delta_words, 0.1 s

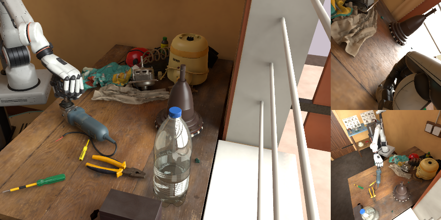R -378 687 1054, -6 96 -27, 99 2 -16, 0, tips 24 56 154, 27 77 156, 9 62 100, -14 57 90, -30 57 81. Base. Camera 1511, 2 56 83, 100 -3 0

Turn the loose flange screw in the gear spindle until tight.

R up 2 tipnear 1 cw 10t500502499i500498499m500500496r500501497l500500498 B500500500
